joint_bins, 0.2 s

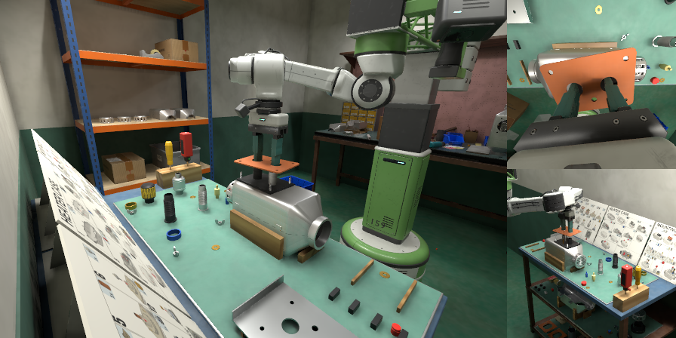R joints 76 103 -93 118 -80 82 31, 683 -110 234, 0 0 -100, 16 -99 0, 47. Torso joints 377. Base. Camera 1142 332 407, -65 -70 -30, -74 68 2

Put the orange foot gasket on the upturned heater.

135 127 124 136 124 123 151 22 128 128 128 128
